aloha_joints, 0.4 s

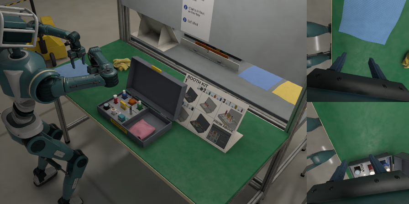R joints 94 36 -95 109 -87 87 -13, 418 -113 962, -1 1 -100, 100 -7 -1, 66. L joints 92 37 -92 107 -89 89 -23, 430 125 963, 0 1 -100, 100 -5 0, 66. Torso joints 392. Base. Camera -413 -1442 2094, 54 54 -65, 71 -70 1
[1.605, 0.644, -1.602, 1.865, -1.548, 1.560, -0.400, 0.60, 1.646, 0.625, -1.653, 1.897, -1.512, 1.510, -0.231, 0.60, 0.392, 0.000, 0.000, 0.000]

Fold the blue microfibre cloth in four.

[1.605, 0.643, -1.603, 1.864, -1.549, 1.560, -0.401, 0.60, 1.645, 0.625, -1.653, 1.896, -1.512, 1.510, -0.232, 0.60, 0.392, 0.000, 0.067, -0.007]
